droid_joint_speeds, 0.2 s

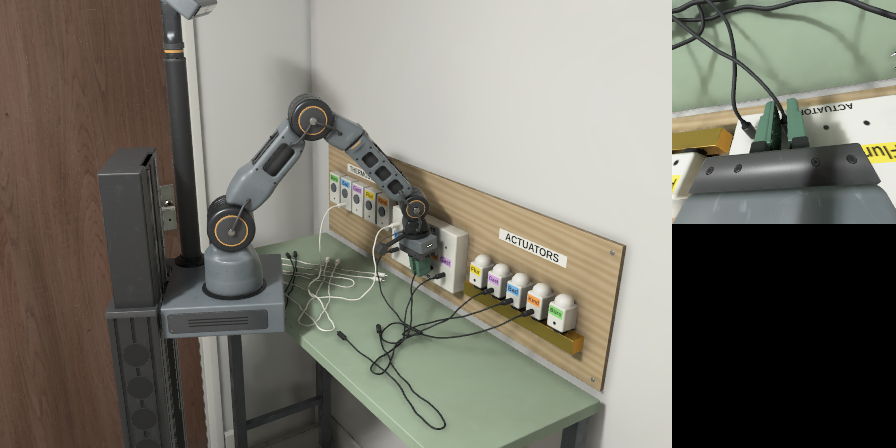R joints -4 31 106 7 33 -27, 538 44 118, 16 7 -98, -43 90 0, 12. Torso joints 576. Base. Camera 156 -1516 837, 10 93 -35, 99 -10 0

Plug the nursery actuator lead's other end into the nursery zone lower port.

[0.00, 0.01, -0.02, 0.00, 0.01, 0.01, 0.72, 0.000, 0.000, 0.000, 0.00]
